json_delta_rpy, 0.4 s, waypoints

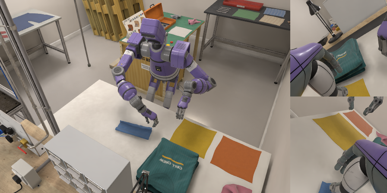R 530 136 870, 0 0 -100, -10 99 0, 29, tips 14 25 124, 21 69 125, 4 69 125, -12 69 121. L 472 317 962, 34 0 -94, -94 1 -34, 34, tips 14 -23 124, 21 -71 126, 4 -71 126, -13 -72 122. Base. Camera 1508 534 2067, -68 -31 -67, -40 92 -2

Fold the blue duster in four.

{"right": {"position": {"x": -1.5, "y": 0.2, "z": 0.9}, "thumb": {"thumb_x": 0.2, "thumb_y": 0.5, "thumb_z": 0.1}, "index": {"index_x": 0.1, "index_y": -0.2, "index_z": 0.1}, "middle": {"middle_x": 0.0, "middle_y": -0.4, "middle_z": 0.0}, "ring": {"ring_x": 0.0, "ring_y": 0.1, "ring_z": 0.0}}, "left": {"position": {"x": -1.3, "y": 0.0, "z": 0.5}, "thumb": {"thumb_x": 0.1, "thumb_y": 0.2, "thumb_z": 0.0}, "index": {"index_x": 0.0, "index_y": -0.1, "index_z": 0.0}, "middle": {"middle_x": 0.0, "middle_y": -0.1, "middle_z": 0.0}, "ring": {"ring_x": 0.0, "ring_y": 0.4, "ring_z": 0.0}}, "base": {"forward": 50.7, "left": -4.1, "turn_left": 0.1}}
